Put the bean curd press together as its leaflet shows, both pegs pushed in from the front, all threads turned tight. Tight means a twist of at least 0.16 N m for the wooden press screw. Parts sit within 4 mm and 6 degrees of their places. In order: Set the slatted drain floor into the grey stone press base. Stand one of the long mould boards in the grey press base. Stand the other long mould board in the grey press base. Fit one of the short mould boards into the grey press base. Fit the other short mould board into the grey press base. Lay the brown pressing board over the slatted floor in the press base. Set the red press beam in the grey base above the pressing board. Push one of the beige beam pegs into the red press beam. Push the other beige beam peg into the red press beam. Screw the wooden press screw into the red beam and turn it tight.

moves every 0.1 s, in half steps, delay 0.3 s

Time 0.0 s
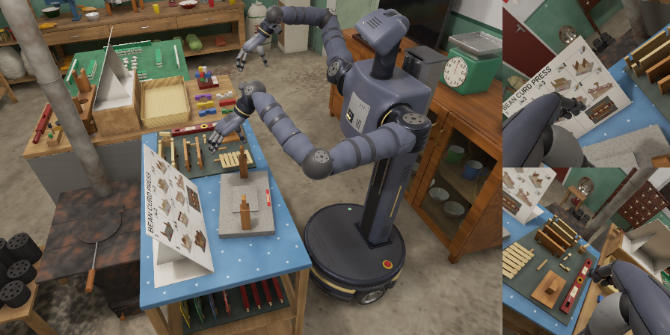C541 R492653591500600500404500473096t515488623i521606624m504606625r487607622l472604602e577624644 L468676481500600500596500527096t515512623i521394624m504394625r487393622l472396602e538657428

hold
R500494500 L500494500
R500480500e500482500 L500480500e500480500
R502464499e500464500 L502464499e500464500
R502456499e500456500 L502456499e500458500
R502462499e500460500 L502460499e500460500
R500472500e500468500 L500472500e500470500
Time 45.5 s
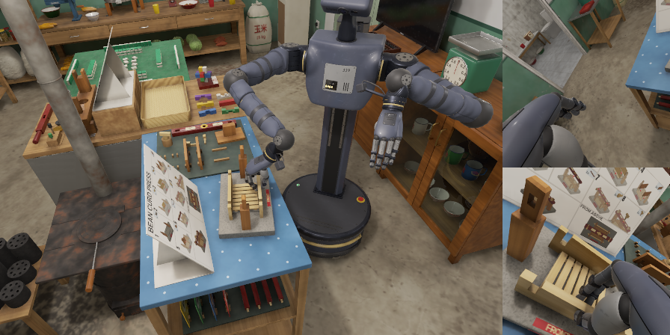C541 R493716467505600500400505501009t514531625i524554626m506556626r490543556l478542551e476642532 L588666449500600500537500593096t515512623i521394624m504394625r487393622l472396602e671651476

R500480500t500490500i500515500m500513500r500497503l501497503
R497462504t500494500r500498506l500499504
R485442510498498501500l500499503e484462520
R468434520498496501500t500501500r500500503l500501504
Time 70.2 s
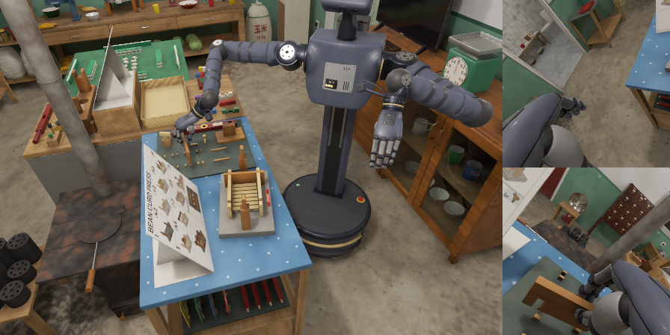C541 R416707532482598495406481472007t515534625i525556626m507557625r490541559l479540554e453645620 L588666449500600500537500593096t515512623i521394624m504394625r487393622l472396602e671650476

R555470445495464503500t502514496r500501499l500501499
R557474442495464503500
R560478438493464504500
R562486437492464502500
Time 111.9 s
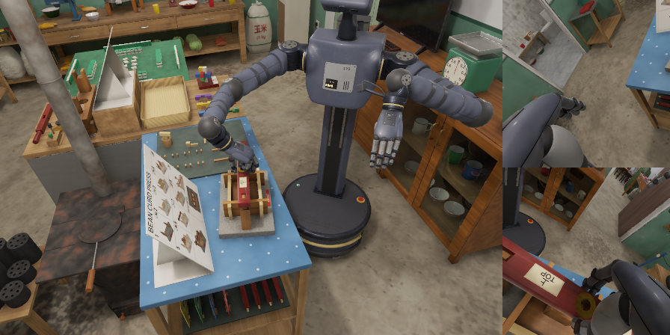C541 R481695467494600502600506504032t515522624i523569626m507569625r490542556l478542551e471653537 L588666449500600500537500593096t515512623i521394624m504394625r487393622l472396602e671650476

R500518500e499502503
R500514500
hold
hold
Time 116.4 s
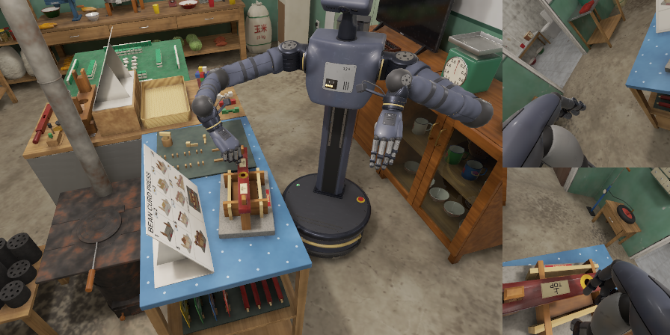C541 R469691479495600506573508432023t515520624i515572625m506543574r490540566l479539559e453654568 L588666449500600500537500593096t515512623i521394624m504394625r487393622l472396602e671650476

R480498522503538501500e490486540
R480500522501536502500
R483502523501536502500
R483502523500538500500
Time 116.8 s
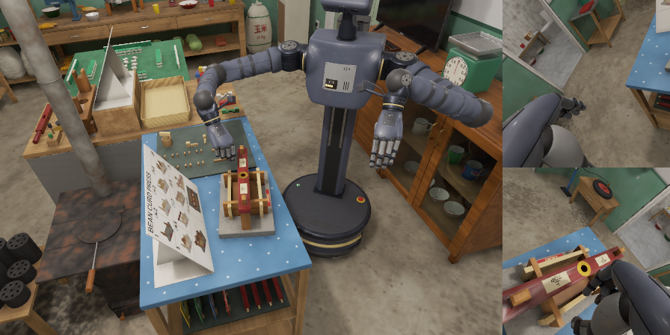C541 R465690483496600508554509416020t515522624i515571625m506544575r490540566l478539560e451653576 L588666449500600500537500593096t515512623i521394624m504394625r487393622l472396602e671650476

R481504524500538500500
R481506524503538501500
R482506526503536501500
R482506526500536500500
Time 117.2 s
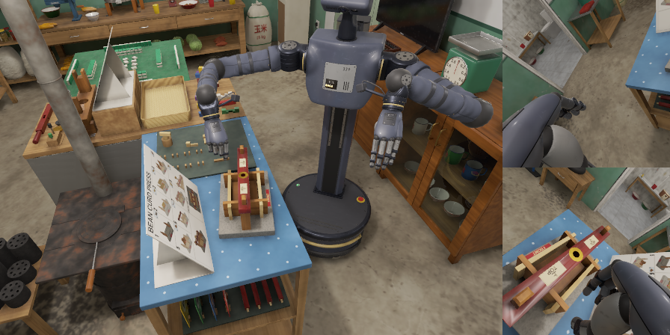C541 R461691488498600509528510404021t515522624i515572625m506544574r490540566l479539560e449651584 L588666449500600500537500593096t515512623i521394624m504394625r487393622l472396602e671650476

R482508526500538500500
R482508526503538501500
R483510527503538501500
R485512526502536499500
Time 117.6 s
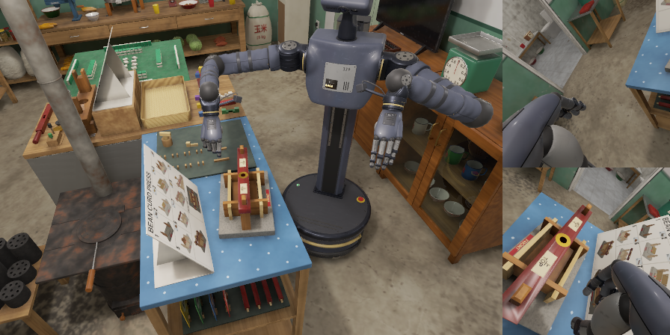C541 R457692494501599510500510401021t515522624i515572625m506544574r490540566l479539560e449650592 L588666449500600500537500593096t515512623i521394624m504394625r487393622l472396602e671650476

R483512527502536499500
R484512529503538501500
R482514530503538501500
R484516529502538499500
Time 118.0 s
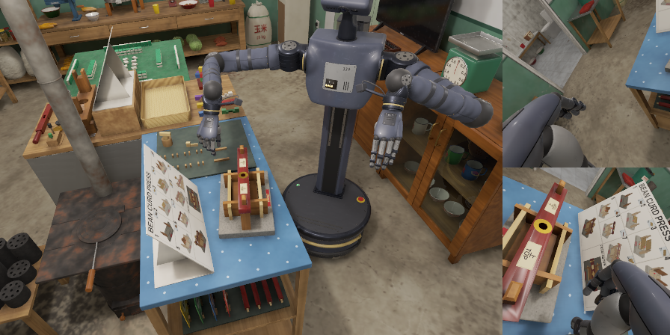C541 R453694499504599511471512405021t515522624i515572625m506544574r490540566l479539560e449650597 L588666449500600500537500593096t515512623i521394624m504394625r487393622l472396602e671650476

R484516529500538500500
R485516531500536500500
R485518531502536499500
R483518532502538499500
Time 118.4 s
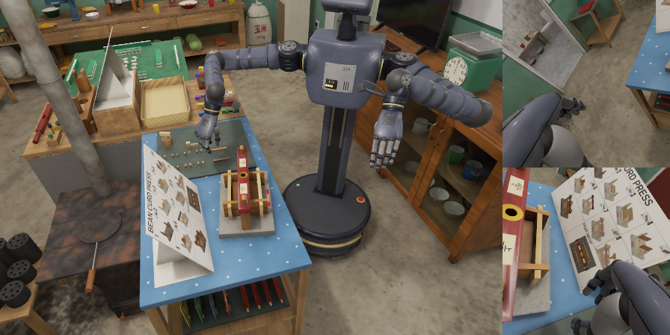C541 R449698507508599510442513419021t515522624i515572625m506544574r490540566l479539560e449649603 L588666449500600500537500593096t515512623i521394624m504394625r487393622l472396602e671650476

R483518532502538499500
R483518532502536499500
R480516531502536499500
R482514530502538499500
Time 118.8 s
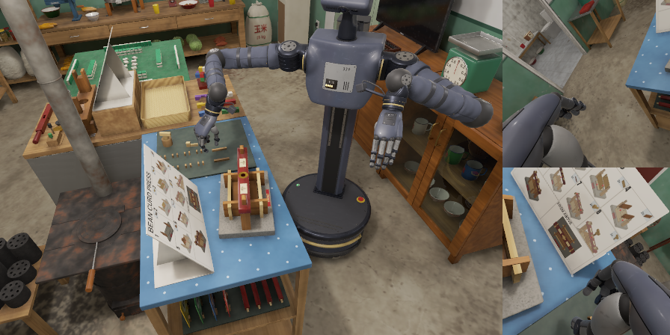C541 R446701513511599508424513436021t515522624i515572625m506544574r490540566l479539560e450649606 L588666449500600500537500593096t515512623i521394624m504394625r487393622l472396602e671650476

R482514530502538499500
R480516531502538499500
R480516531502538499500
R480514531500536500500
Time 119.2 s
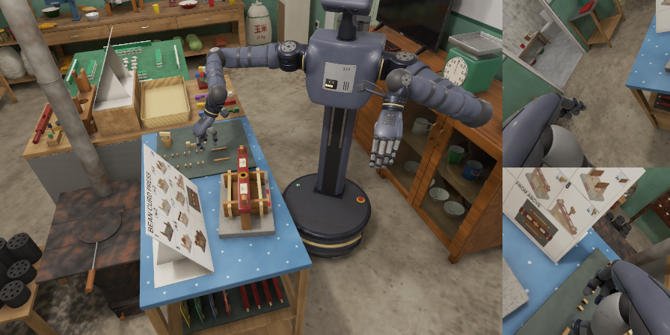C541 R442705520514599505408515464021t515522624i515572625m506544574r490540566l479539560e450649608 L588666449500600500537500593096t515512623i521394624m504394625r487393622l472396602e671650476

R480512531500536500500
R480512531502538499500
R479512529501538497500
R479512529501536497500
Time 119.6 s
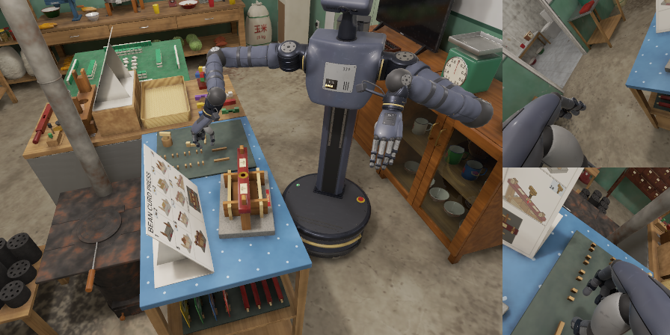C541 R438708526515599501402516488021t515522624i515572625m506544574r490540566l479539560e451649610 L588666449500600500537500593096t515512623i521394624m504394625r487393622l472396602e671650476

R479512532500536500500
R479510532500538500500
R478510530502538499500
R478510530500536500500
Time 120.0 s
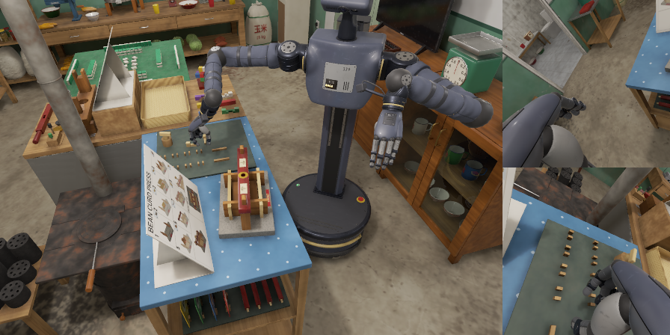C541 R434711533517599497403517517021t515522624i515572625m506544574r490540566l479539560e451649611 L588666449500600500537500593096t515512623i521394624m504394625r487393622l472396602e671650476

R478510530499536498500
R478508530499538498500
R477508528500538500500
R477508528500538500500
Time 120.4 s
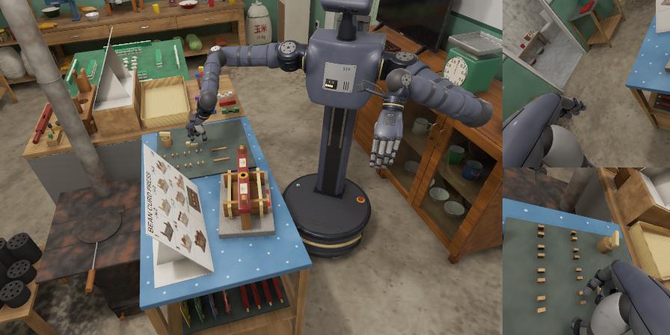C541 R429713540515599492412517544021t515522624i515572625m506544574r490540566l479539560e451649612 L588666449500600500537500593096t515512623i521394624m504394625r487393622l472396602e671650476

R478508530499538498500
R478508530499536498500
R478508530500536500500
R476508531500538500500
